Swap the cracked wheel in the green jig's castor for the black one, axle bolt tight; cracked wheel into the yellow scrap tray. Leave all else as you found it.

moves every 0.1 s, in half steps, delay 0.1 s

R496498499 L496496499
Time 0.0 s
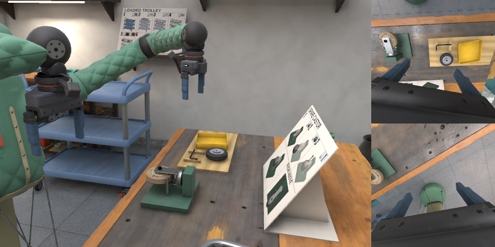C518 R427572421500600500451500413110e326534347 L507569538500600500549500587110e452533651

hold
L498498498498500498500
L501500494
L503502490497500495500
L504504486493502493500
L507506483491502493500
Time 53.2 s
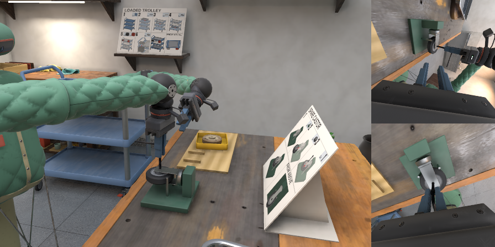C518 R479605485496600502460500408012e396543390 L495596527462550422471414459024e445579674

hold
L498496500
hold
R496502499
R496506499
R498508500
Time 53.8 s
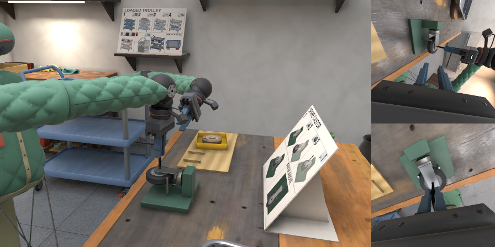C518 R479606485496600502460500408012e396543390 L495596528462550422471414459024e445579674

R498508500
R498508500
R496508499
R496508499
R498508500
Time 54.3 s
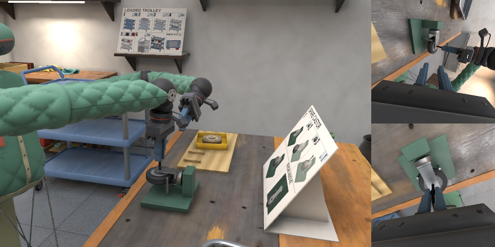C518 R479609485496600502460500408012e397545389 L495596527462550422471414459024e445579674

R498508500
R498508500
R496508497
R496508497
R498508500
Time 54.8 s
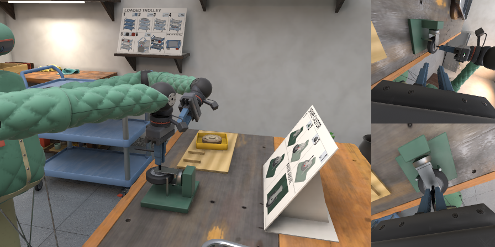C518 R479612484496600502460500408012e397546389 L495596527462550422471414459024e445579674

R498508500
R498508500e509508507
R496508499
R496508499
R498508500
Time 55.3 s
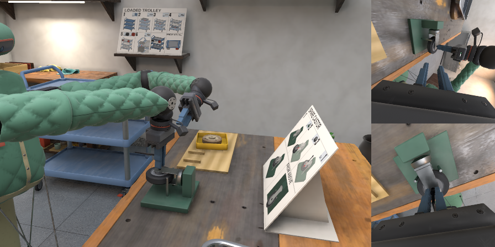C518 R479615485496600502460500408012e398547389 L495596528462550422471414459024e445579674

R498508500
R498508500
R498496500
hold
hold
hold
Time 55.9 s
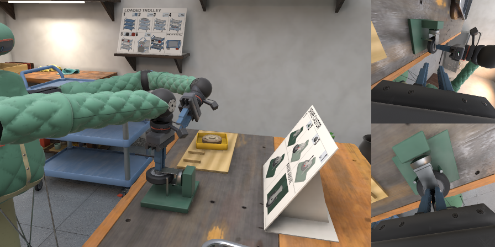C518 R479616485496600502460500408012e398548389 L495596527462550422471414459024e445579674

hold
hold
R496496497500500500513
hold
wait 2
R498498500
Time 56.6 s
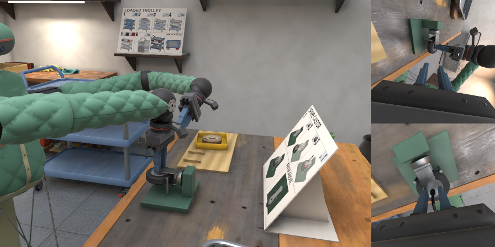C518 R479616484496600502460500408025e398548389 L495596527462550422471414459024e445579674

R513494494499502496500
R531486484497506491500
R537476471497506493500
R534468461
R521472467
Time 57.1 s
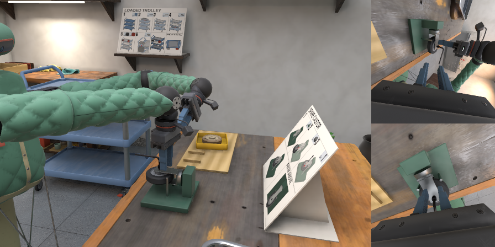C518 R487612479500600500457500410025e397547389 L495596528462550422471414459024e445579674

hold
hold
hold
R498498500
hold
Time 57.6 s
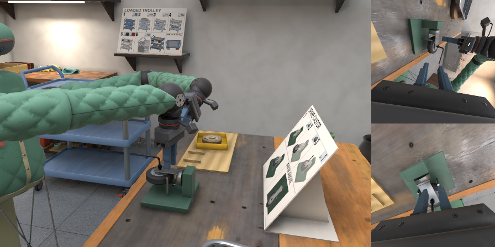C518 R488611477500600500457500410025e397546389 L495596528462550422471414459024e445579675

R491496495500500500475
R468496483
R441496479e473498468
R417498502e472492471
R414496535e487490490
R442496574e520492527
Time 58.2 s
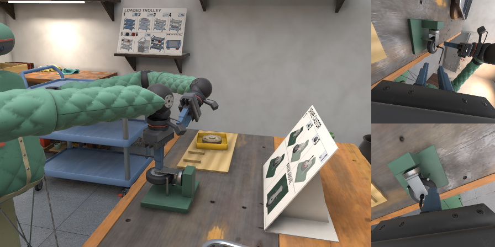C518 R475611476500600500457500410000e390543382 L494596527462550422471414459024e445579675

R484498595e548498558
R535500586e564510574
R573500554e562518572
R590498504
R578498453
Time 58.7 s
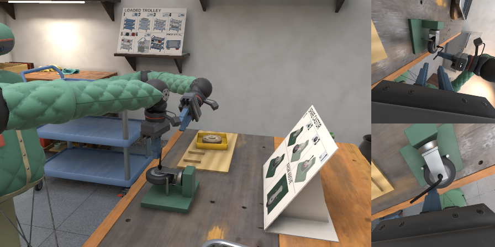C518 R480611494499600500457499410000e402544397 L495596528462550422471414459024e445579674

R544496414
R497496402
R448496419e451502436
R415496459
R405496510
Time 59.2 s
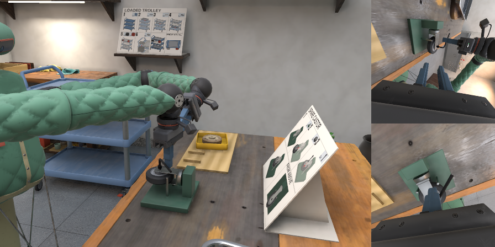C518 R482611475500600500457500410000e392545384 L494596527462550422471414458024e445579675

R423496555
R467498586500500500500e536492546
R510498593
R558500572
R584498531
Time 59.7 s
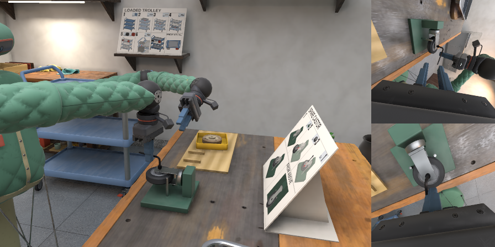C518 R473611492500600500457500410000e399543393 L495596528462550422471414459024e445579674

R586498477
R563496433e507522497
R518496406e479514462
R469496410e462508444
R428496441e452500440
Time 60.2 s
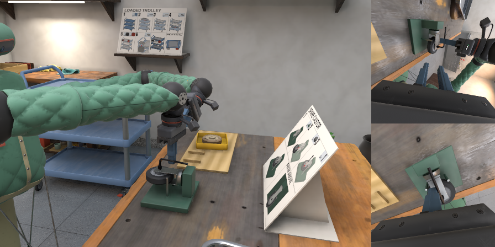C518 R488612480500600500457500410000e396546388 L495596527462550422471414459024e445579674

R408498482
R414498535
R440498574
R490498596
R536498582e563506576
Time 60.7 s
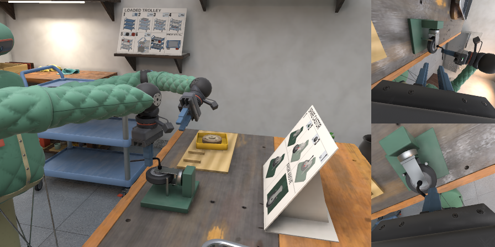C518 R470612485501600500457500410000e394543387 L495596528462550422471414459024e445579675

R573498550e560512574
R589496501e545522551
R578498451e522528515
R545496418
R492496404
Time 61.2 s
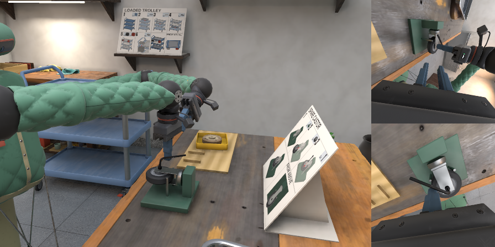C518 R488612488500600500457500410000e400546394 L495596527462550422471414459024e445579674

R445496421
R413496458e454496444
R405496510e472492471
R426498560e504490511
R464498588e536494546
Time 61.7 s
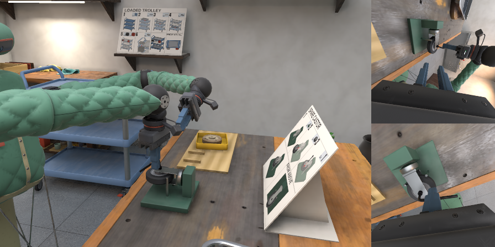C518 R472612478501600500457501410000e391543383 L494596528462550422471414459024e444579675

R514498593e560502572
R556498571e565514577
R585500525e555526561
R588498477e535526536
R561496428
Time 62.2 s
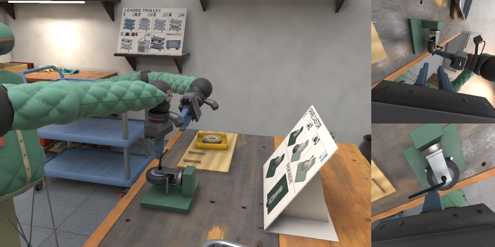C518 R483612493500600500457500410000e402545397 L495596528462550422471414459024e445579674

R523496404
R477496401
R442498418
R414496453e448496442
R404496491
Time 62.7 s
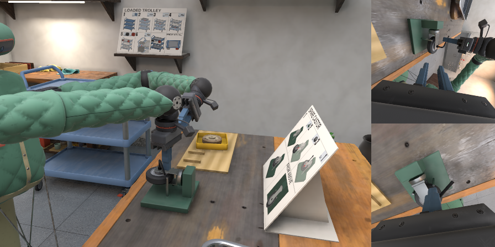C518 R481612472500600500457501410000e390546381 L494596527462550422471414458024e445579675

R411496527
R426498549
R452498563
R475498561e531494535
R490498553e533496537
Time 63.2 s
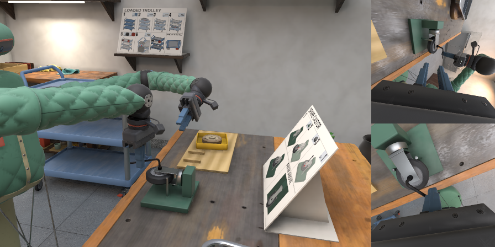C518 R464612481501600500457500410000e389542381 L495596528462550422471414459024e445579675

R498498540e529502533
R501498533
R502496527
R502496525
R501496522
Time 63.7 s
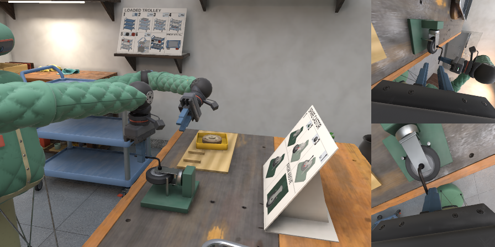C518 R464612489500600499457500410000e393541387 L495596527462550422471414459024e445579674

hold
hold
R497498510
hold
hold
R498498512
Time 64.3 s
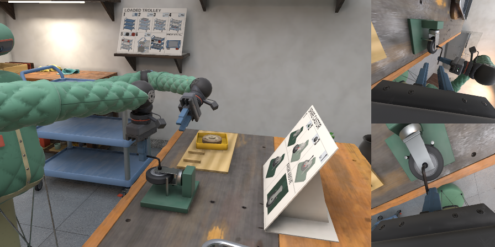C518 R465612491500600499456499410000e394541388 L495596527462550422471414459024e445579675

R498498514
R498498514
hold
hold
R490492498
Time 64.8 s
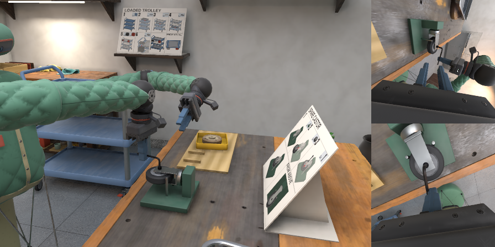C518 R465612491500600499456499410000e394541388 L495596527462550422471414459024e445579675

R484482487
R480454471
R483434449502498500526e464482468
R495440428
R505462414500500500540 L495498493
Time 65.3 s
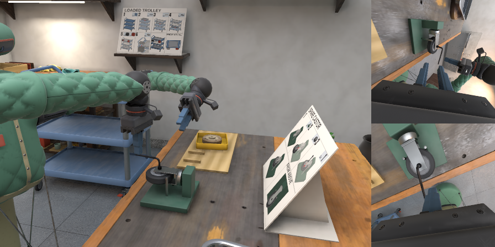C518 R462601482500600500458500409006e386537381 L494596528462550422471414459024e445579675

R511476401500500500540 L489504480
R513482399500500500540e462514458 L476508460500502500500
R514484397500500500536e463512462 L463512440
R513484401498500500535 L455514426500502500500
R511486413 L452514418500504500500
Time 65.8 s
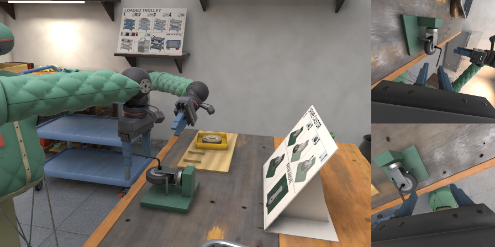C518 R466597456500600500458500409102e374539369 L488599515461550423471414459024e450578669

R511488427500500500508 L452516418500504500500
R508490445 L453518420e547486444
R503492464 L458518429500502500500e542486448
R498494484 L463518440e537492453
R497496493 L469522451e533500456
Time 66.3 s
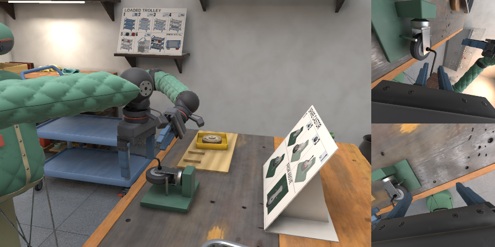C518 R468595443500600500458500409110e369541364 L477605496458550424470414459024e460574657

L476520460e525498467
L479518466
L486512476
L488506484
L493502493
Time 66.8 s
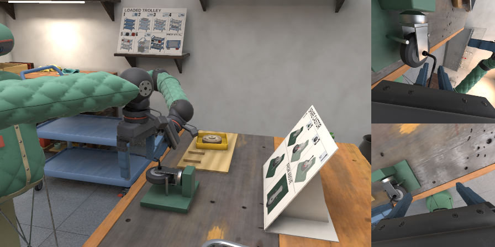C518 R469595442500600500458500409110e369541364 L473609488458550424470414460024e464574652

hold
hold
L498496500500500500476
hold
hold
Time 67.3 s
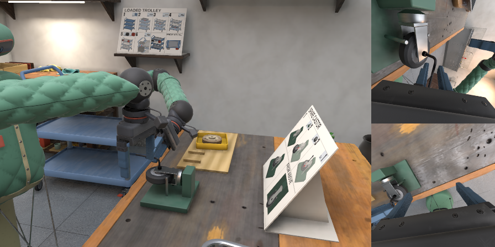C518 R468595442500600500458500409110e369542364 L473609488458550424470413460006e464574652

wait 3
L498492500
L498486500500500498500
L498474500503504490500
L499468504507510483500
L502474512512514477500
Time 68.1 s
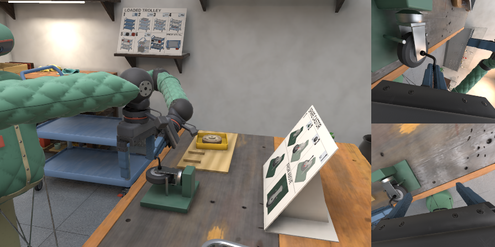C518 R469595443500600500458500409110e369541364 L473606488459553426466415459006e465571651

L508486526512518474500
L514502539513520470500
L521514550515518470500
L524520554515518470500
L524522554515518470500e493492509
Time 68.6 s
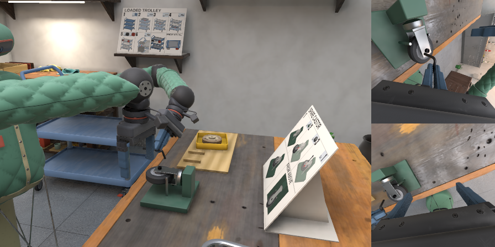C518 R469595443500600500458500409110e369541364 L477606497464570439440432458006e463569653

L522520552515520470500
L522518552515520468500
L524520554515520470500
L526520557515518470500
L528520555515518470500
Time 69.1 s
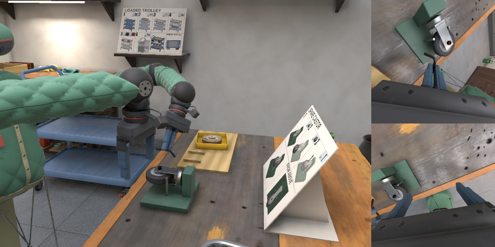C518 R468595442500600500458500409110e369541364 L484613512476586454417457464006e459568658

L526518553515520468500e490496513
L526518555515520468500
L526516553515518468500
L526518553515518470500
L528516553515520470500
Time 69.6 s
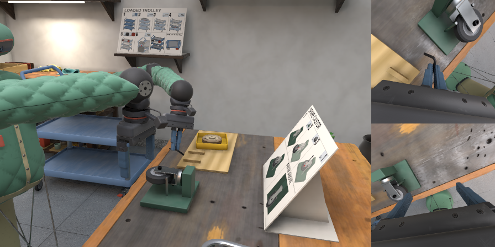C518 R468595442500600500458500409110e369541364 L492618526495595468404486475006e454570664

L528516553513520470500
L526516553513518470500
L526514553515518470500
L528514553515518470500
L529514551515518468500e478510523
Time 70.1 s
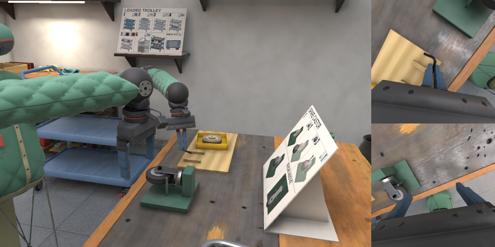C518 R468595443500600500458500409110e369541364 L500623540516597479401515493006e448575671

L527516549513518468500
L521516538515520470500
L514520526514518472500
L510518514512516472500
L503516505510514477500
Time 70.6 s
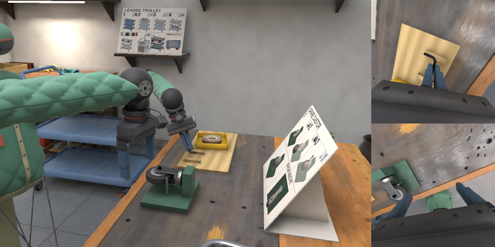C518 R468595442500600500458500409110e369541364 L506629550539591487409541512006e442578677

L500512500507510483500
L500508498506506489500
L498502500503504494500
L498498500
hold
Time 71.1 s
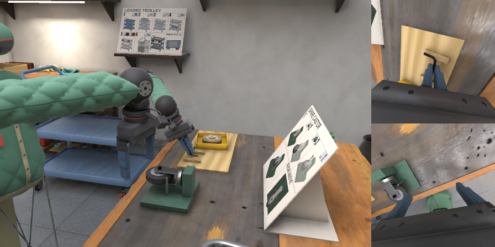C518 R469595442500600500458500409110e369541364 L507632551548587488416550521006e441580677

hold
L496502499500498498500
L496506497502498498500
L496510497502498498500
L498508498502498498510
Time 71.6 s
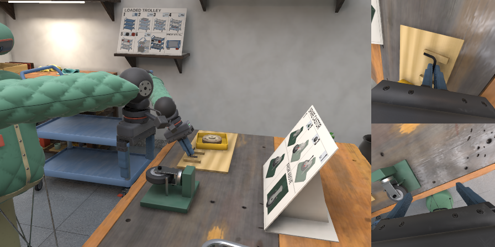C518 R468595442500600500458500409110e369541364 L507634550549586489416550521006e442580677

L498504500502498500507
hold
hold
L496496499
hold
hold
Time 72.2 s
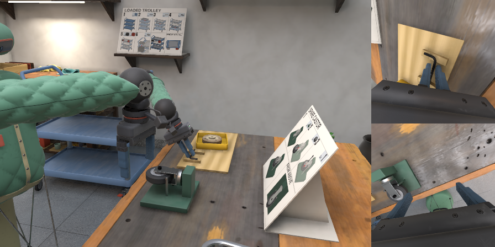C518 R468595442500600500458500409110e369541364 L506635550549587490416550520013e443579676

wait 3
L488478502
L477456505500500500525
L473434504
L479422503500500500540
L488416500500500500540
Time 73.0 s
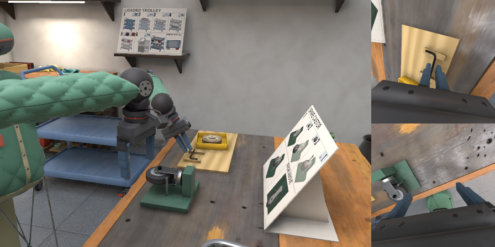C518 R468595443500600500458500409110e369541364 L503625551549587490416550520013e441579678

L492416501500500500540
R498498500 L494426499500500500540e507478491
L494436499500500500540e507476491
L496450499500500498540
L496468501502500498540
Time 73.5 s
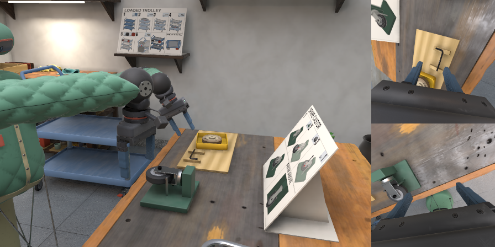C518 R469595443500600500458500409110e369541364 L501606551549587490416550520063e441574677

L496482499500500500537
hold
L498496500
hold
hold
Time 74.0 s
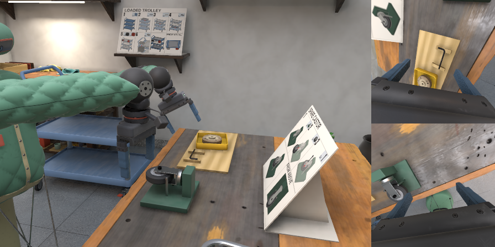C518 R469595443500600500458500409110e369541364 L501604551549586490416550520110e441574677

hold
hold
hold
hold
hold
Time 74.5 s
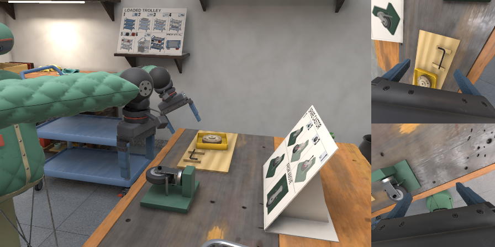C518 R468595443500600500458500409110e369541364 L501604551549586490416550520110e441574677

done
